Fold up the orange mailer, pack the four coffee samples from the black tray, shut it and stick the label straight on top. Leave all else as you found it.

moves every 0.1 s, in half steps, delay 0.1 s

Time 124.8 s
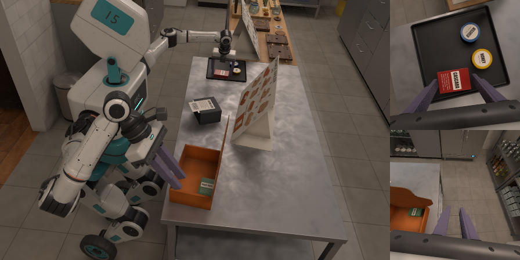C542 R497669387556581484473500404026e419674376 L551752660504598521598500481098e473688639

hold
hold
L500488500
L500470500500500500494
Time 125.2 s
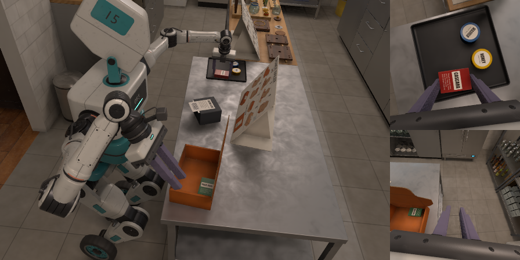C542 R497669387557581484473500404026e419674376 L551752660504598521598500481083e473688639

L500442496
L501410492
L495408467500510500500
L490432425500524500500
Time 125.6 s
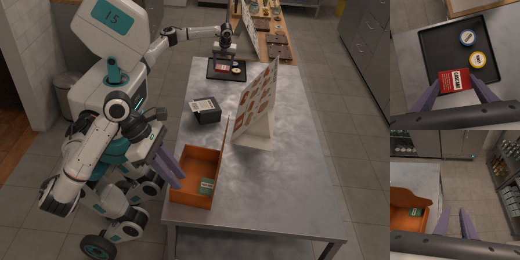C542 R497668387556581484473500404026e419674376 L551740659504598520598500481083e474686639

L487460394502532500500
L484482378500534502500
L483496374498536504500
L483500372498538502500
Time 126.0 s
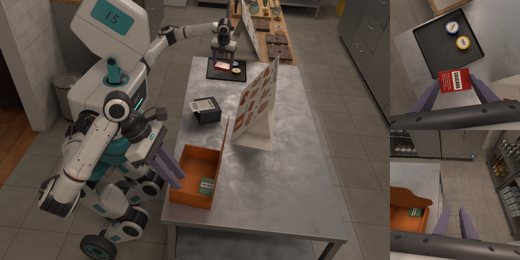C542 R497669387556581484473500404026e419674376 L548729638509597520592499460083e472686640

L483500370498538502500
L481502369498538502500e519480488
L483500368498538502500e528472485
L483498368496538502500e534468479
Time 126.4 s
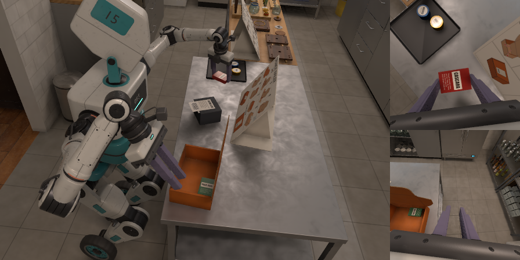C542 R497669387556581484473500404026e419674376 L544729610514597517576500435083e475684639

L481502369498538502500e543470472
L481500369498540502500e548468467
L481500367498540502500e552464459
L481500369498538502500e555462449
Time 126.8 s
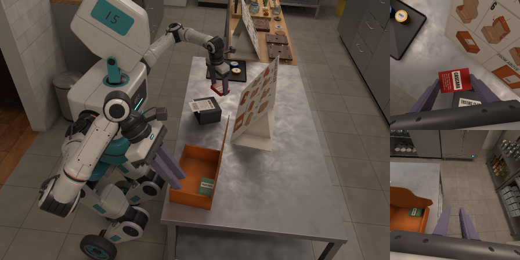C542 R497668387556581484473500404026e419674376 L541728582518598512554500416083e484677632

L477502369498538502500e556464443
L473500369498538502500e557466435
L467500370498538502500e553466429
L463502372498538502500e550468421
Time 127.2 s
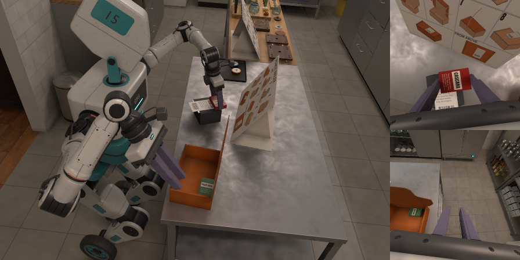C542 R497668387556581484473500404026e419674376 L536727553521598507528501404083e497668619

L458502373498538502500e547472416
L454502375498538502500e541476414
L454502377496536502500e535480407
L454502375498530502500e530478399
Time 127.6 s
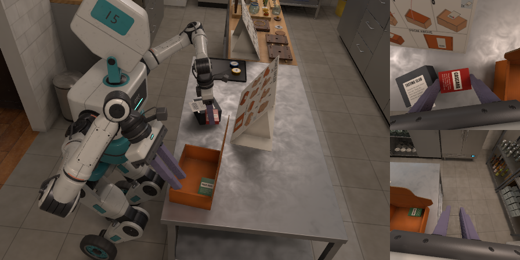C542 R497669387556581484473500404026e419674376 L527727526521598501499501400083e507661600

L458502375498524500500
L462502374498518500500
L464502374498510502500
L468502374498504502500
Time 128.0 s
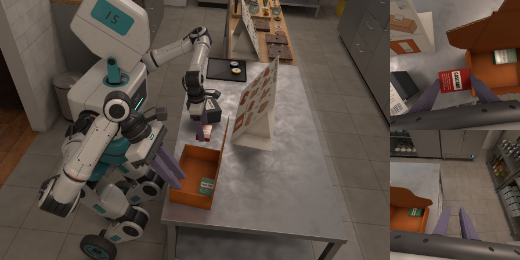C542 R497669387556581484473500404026e419674376 L518727498521598497480501402083e513657575

L471500372
L473500373
L472504375
L472510375
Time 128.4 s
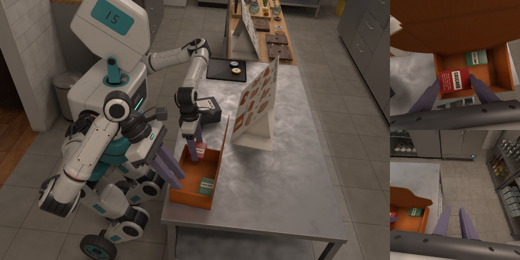C542 R497669387556581484473500404026e419674376 L511727471520598497479501402083e510658547

L480538401
L491582447
L498598482
L500582496
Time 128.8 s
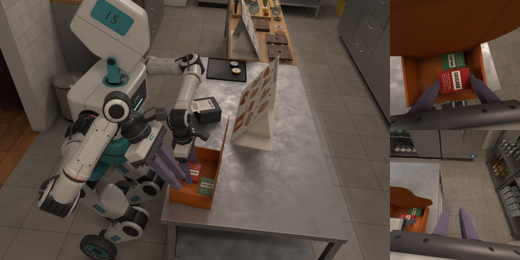C542 R497669387556581484473500404026e419674376 L507737451520598496479501402083e503664527

L500558500
L500542502
L500526500
hold
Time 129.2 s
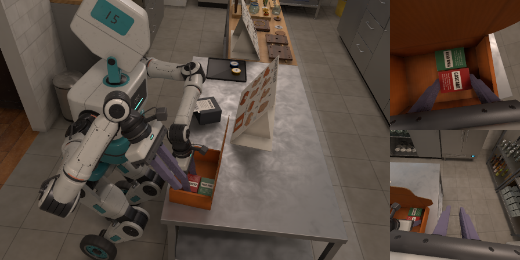C542 R497669387557581484473500404026e419674376 L507751450520598495479500402083e505671526

L500502500
hold
hold
L500500500500500500511
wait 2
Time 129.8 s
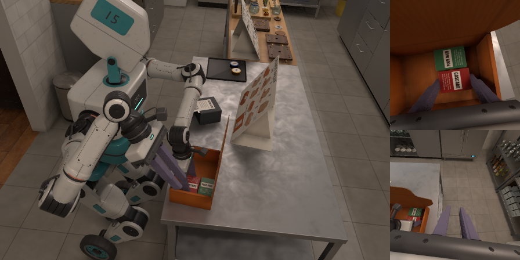C542 R497669387556581484473500404026e419674376 L507752450520598495479500402083e505672526

hold
L500488500
L500470500
L502444500
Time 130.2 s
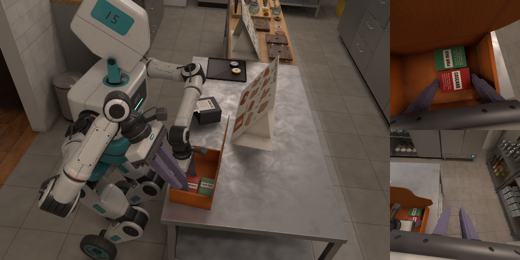C542 R497669387556581484473500404026e419674376 L507751450520598495479500402094e505671526

L500416500
L504408521
L513424556
L521452587
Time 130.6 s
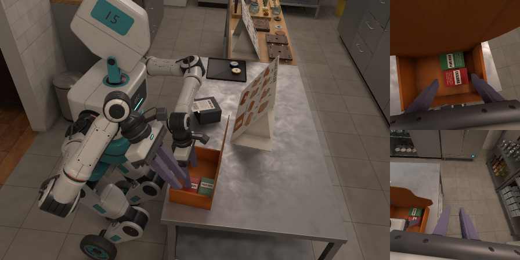C542 R497669387557581484473500404026e419674376 L507735452520598495479500402094e504663529

L525480607
L526496619e531482616
L528502623
L528502623502500500500
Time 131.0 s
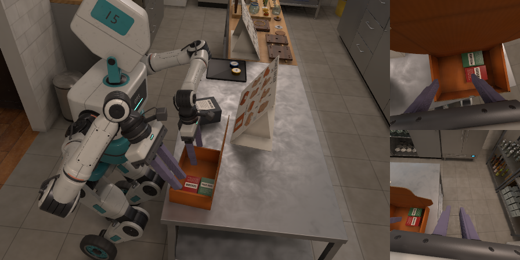C542 R497669387557581484473500404026e419674376 L512728474521598494478499402094e511657552

L530504622
L534502620502498500500
L540502619502496500500
L547502617502496500500
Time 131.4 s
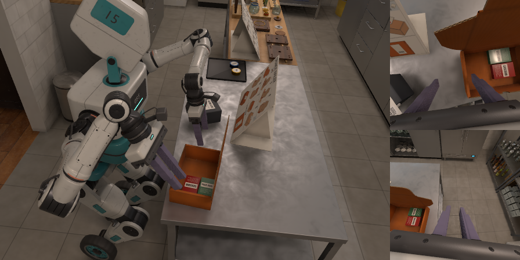C542 R497669387557581484473500404026e419674376 L519728501521598494479499402094e513659580

L553502614502494498500e469520605
L555502612502492496500
L553502612502492496500
L551502614502492498500
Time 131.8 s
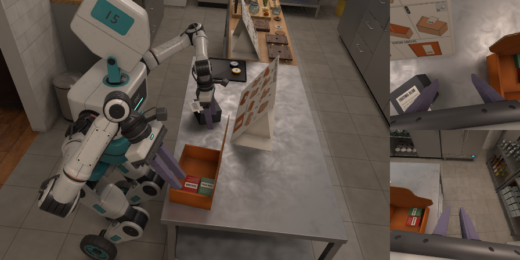C542 R497669387557581484473500404026e419674376 L531728526523597495483499401094e506664604

L547502615502492498500
L541502617502492496500
L536502618500492496500e437532570
L534500620500492496500
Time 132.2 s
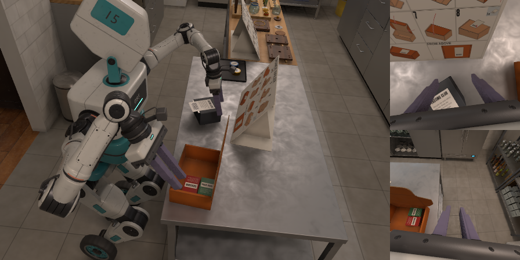C542 R497669387557581484473500404026e419674376 L541729552525597497488500401094e495673623

L534500618502494496500
L534500618502494496500
L534500618500492496500
L534502620500492496500
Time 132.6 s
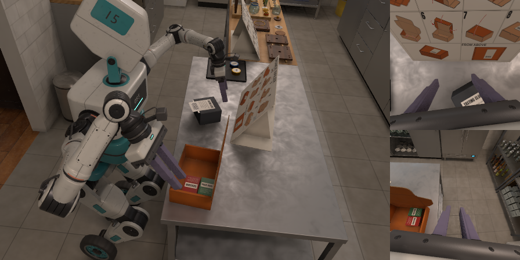C542 R497669387557581484473500404026e419674376 L549729579527596498493500400094e481681635

L534502620502492496500
L534500618502492496500
L534500618502492496500
L534500620500492496500
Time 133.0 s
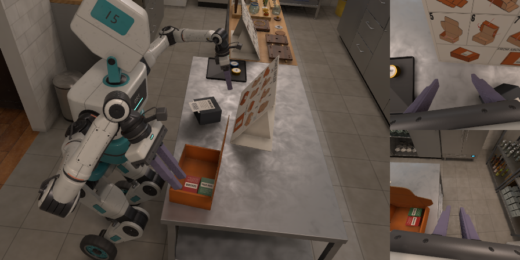C542 R497669387557581484473500404026e419674376 L556729605530595500499500400094e472686640

L534500620501492494500
L534502618503492494500
L536500618502492496500
L536498618500492496500
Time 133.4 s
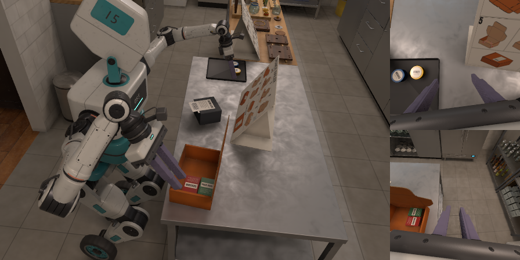C542 R497668387557581484473500404026e419674376 L563730632532595501505500400094e470688641

L537500616501492494500e529482487
L535506610503492494500e534476481
L532514598502492496500
L525522571502494496500
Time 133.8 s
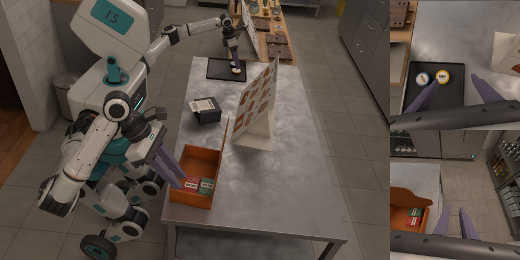C542 R497668387557581484473500404026e419674376 L570731658534594502510499401094e477684638

L515532534
L507526511
hold
hold
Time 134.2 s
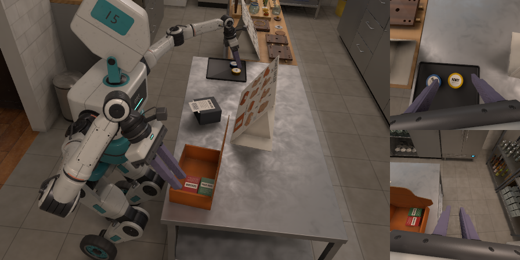C542 R497668387557581484473500404026e419674376 L573737668535594504513499401094e482683635

hold
hold
L500518500500500500475
L500536498
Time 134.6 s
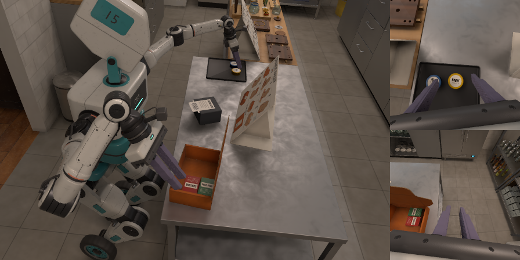C542 R497669387557581484473500404026e419674376 L574737668535593504513500401094e482683635

L498550500
L498556500502500498500
L498550500
L500536500
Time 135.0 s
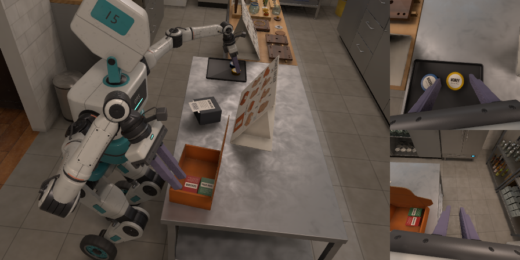C542 R497669387557581484473500404026e419674376 L573747668536593505513500401071e480686636

L500520500
hold
hold
hold
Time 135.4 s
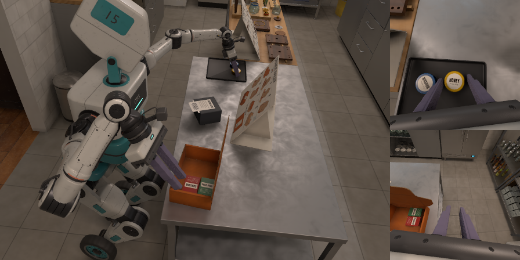C542 R497669387557581484473500404026e419674376 L573752668536593505513501401069e479688637

L500498500500500500480
hold
L500500500
hold
hold
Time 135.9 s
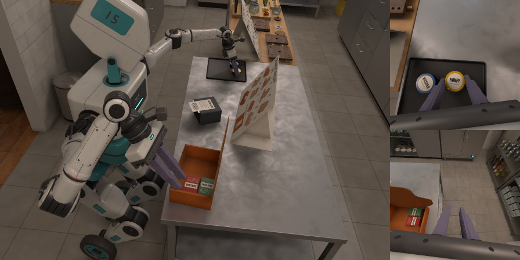C542 R497669387557581484473500404026e419674376 L573752668536593505513501401054e479688637

hold
L500490500
L500472500
L500444498
L501414492
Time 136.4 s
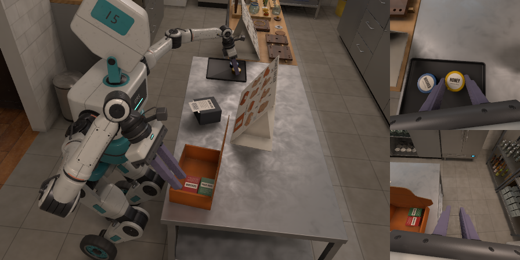C542 R497669387556581484473500404026e419674376 L573749668536593505513501401054e479687637

L493412467500502502500
L485432428500506502500
L478458399500506500500
L474482383498506500500
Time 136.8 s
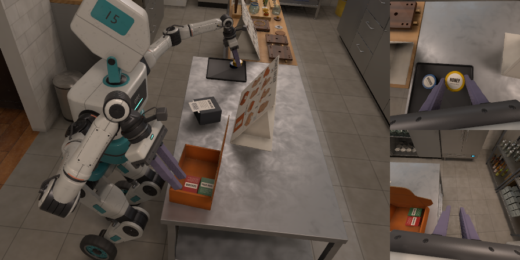C542 R497669387556581484473500404026e419674376 L572732660536593505511501401054e477685638

L474496377498508502500
L474502375498508502500
L472502375498508502500
L470500374498508502500
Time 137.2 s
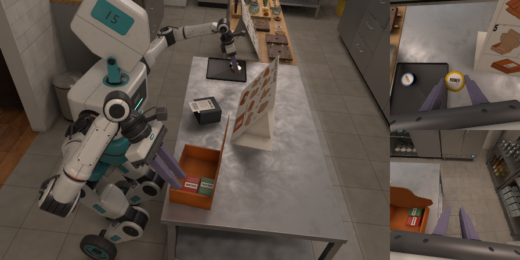C542 R497669387556581484473500404026e419674376 L566729634537593503506501400054e470688641

L473500373498510502500
L473502373498510502500
Re500502500 L472502375498508502500e527480489
L472500375498508502500e534474483
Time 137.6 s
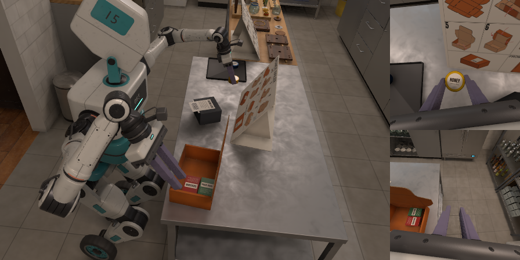C542 R497669387556581484473500404026e419674376 L560729606537593501500501400054e472687640

L474498375498508502500e540470478
L472502375498508502500
L474498377498508500500
L474498379500508500500
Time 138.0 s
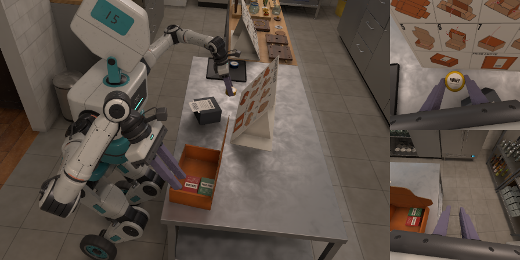C542 R497669387556581484473500404026e419674376 L555728579536593499495501400054e481681635

L472498379500508502500
L472500377498508502500e560462440
L466500380498508500500e557462431
L455498385498508500500e552464427
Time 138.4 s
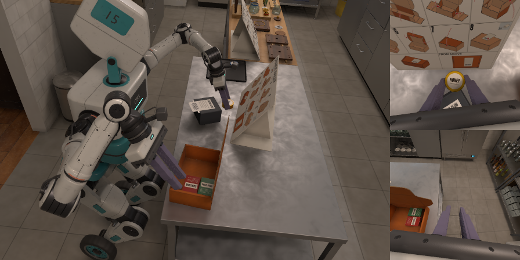C542 R497668387556581484473500404026e419674376 L549728551536593497489501401054e495673623

L445498390498508500500e546468426
L434498395498508500500e540468422
L423500402500508500500e534466419
L417500407500506502500e529466414
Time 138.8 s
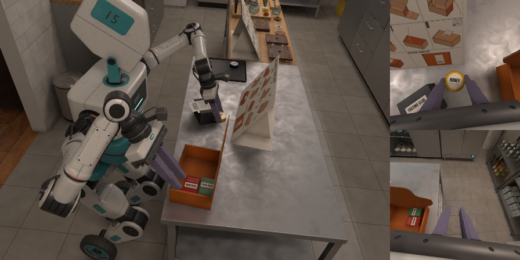C542 R497669387556581484473500404026e419674376 L536728527536593494483501401054e506665605

L421498406498506502500e524470404
L430498400e519472391
L443500392500504500500e512474381
L455500385
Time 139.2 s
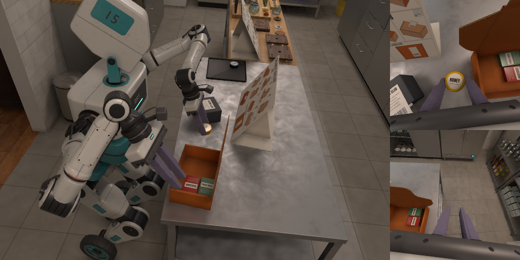C542 R497668387556581484473500404026e419674376 L519728505536593493480501402054e511657583

L465504384
L472510383
L479538407
L491578453
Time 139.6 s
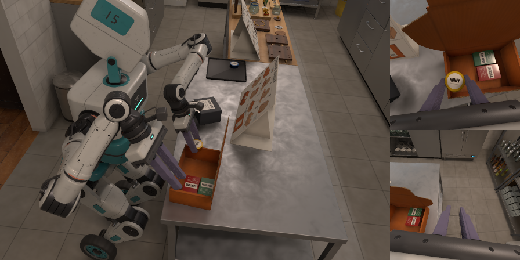C542 R497669387556581484473500404026e419674376 L510729479535593494479502402054e510655554

L501592488496502500500
L502578500
L502554500
L500538500
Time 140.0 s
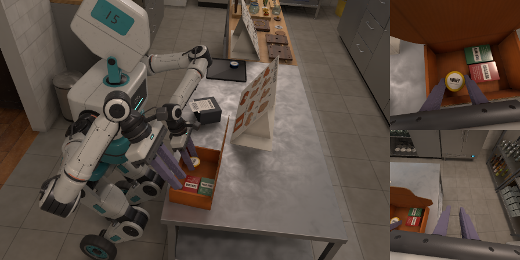C542 R497668387556581484473500404026e419674376 L509746473535593492478500402054e512664546

L500526502
hold
hold
L502500500
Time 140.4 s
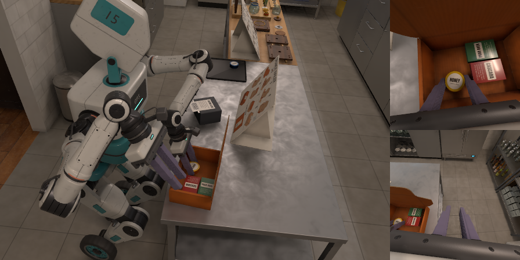C542 R497669387557581484473500404026e419674376 L509752473535593492478500402054e513667545

hold
L500500500500500500511
hold
hold
hold
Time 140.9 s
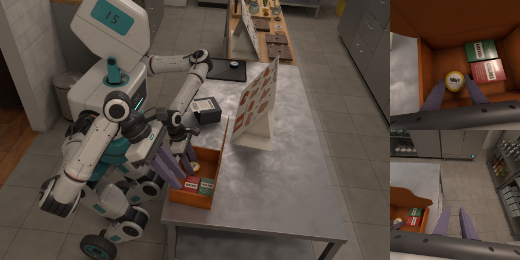C542 R497669387556581484473500404026e419674376 L509752473535593492478500402054e513667545

hold
hold
L500490500
L500470500
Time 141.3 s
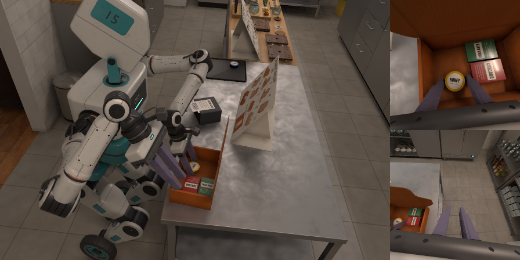C542 R497669387556581484473500404026e419674376 L509752473535593492478500402065e513667545

L502440500e491466511
L502408502e484450517
L506406525
L515430566
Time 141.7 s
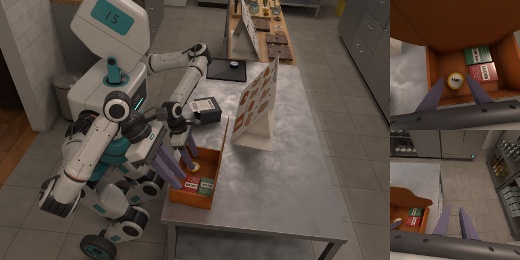C542 R497669387557581484473500404026e419674376 L509739473535593492478500402065e511660548

L524460601
L530484618
L538498620502496500500
L548504619502494500500
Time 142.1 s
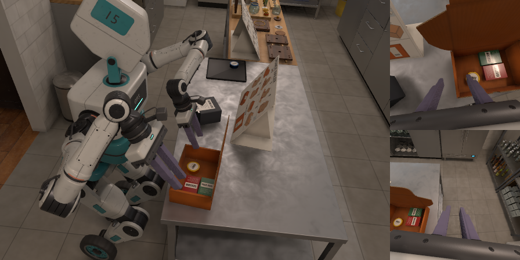C542 R497669387557581484473500404026e419674376 L514728493536593491478499403065e512656570

L561504615502492498500e482522623
L573502610502490498500e473524610
L580500605502488498500e470532599
L580502605502488498500e465532589
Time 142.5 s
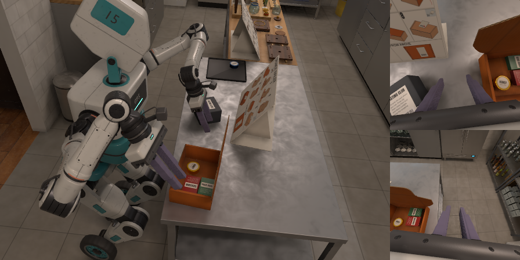C542 R497668387557581484473500404026e419674376 L527729518537593493483500401065e508661597

L572502608502486498500
L563500613502486496500
L550502620502486496500
L540500625500486496500
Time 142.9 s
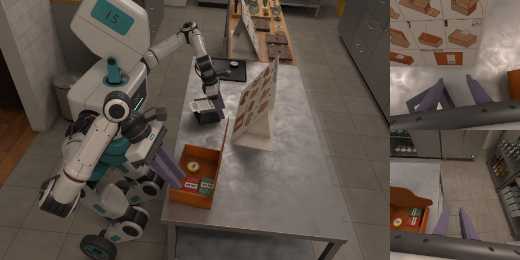C542 R497669387557581484473500404026e419674376 L543729542538592498493500400065e499669617

L532500626502486496500
L527500627502484496500
L525500627502484496500
L523500627502486496500
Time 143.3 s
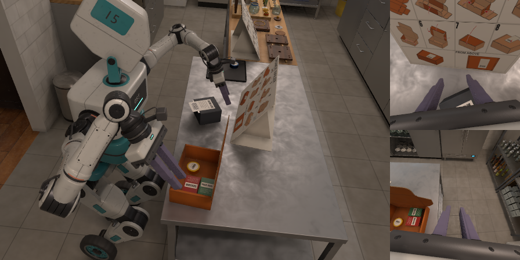C542 R497669387557581484473500404026e419674376 L551729570541591502504501400065e485679632

L523502627500486496500
L523502627500486496500
L523500627502486498500
L525500627502486498500
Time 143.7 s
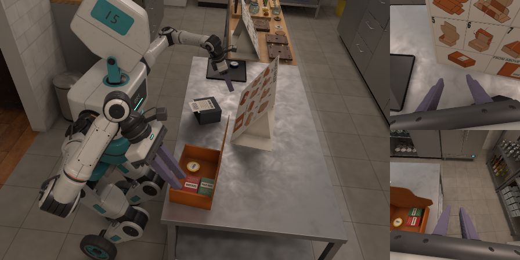C542 R497669387557581484473500404026e419674376 L556729599542590506514500401065e471687640

L525500627502486496500
L523502627502486496500
L523500627502486496500
L525500627502486496500
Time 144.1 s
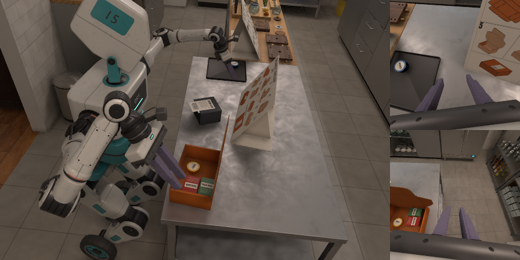C542 R497668387557581484473500404026e419674376 L561730628543590511524501403065e464691643

L523500627500484496500
L525500627501484494500
L525500627502486496500
L526500625502486496500
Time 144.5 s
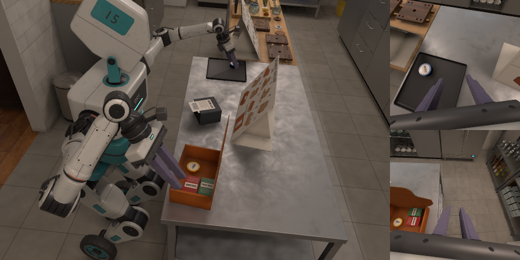C542 R497668387557581484473500404026e419674376 L566730656543589516535500406065e465690643

L524504617502486496500
Re500500502 L523514607502488496500e548474479
L520524578504492496500
L513526550504494496500
